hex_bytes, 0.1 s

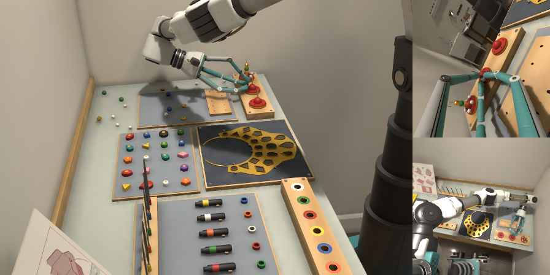R 96 611 1297, 92 37 -10, -37 93 4, 11, tips 0 -11 199, 11 6 200, -11 6 200. Base. Camera 658, -2 53 85, 100 4 0

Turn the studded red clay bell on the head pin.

7FC8127AF800800800E2B8007C28008268198077DF8137FE800800800
